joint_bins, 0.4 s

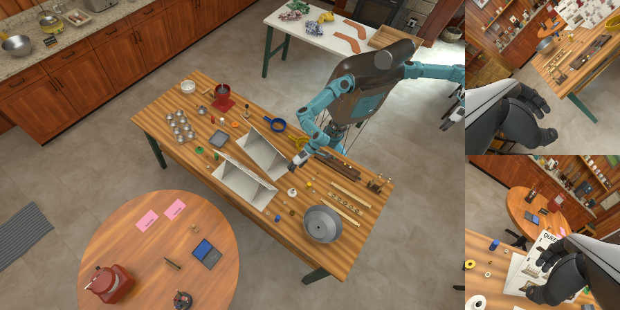R joints 59 68 -19 72 28 -102 59, 448 -688 306, 0 0 -100, 13 -99 0, 36, tips 15 21 124, 24 72 125, 6 72 125. L joints 102 66 -79 104 110 -71 -22, 475 263 336, 0 -1 -100, -50 87 0, 28, tips 15 -26 124, 24 -68 125, 6 -68 125. Torso joints 316. Base. Camera 995 -1237 1527, -51 17 -84, 31 95 0

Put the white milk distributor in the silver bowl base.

128 128 128 128 128 128 128 96 128 128 128 128 128 128 128 128 128 128 128 128 128 128 128 128 73 128 128 128 128 128 128 128 128 128 128 131 142 136
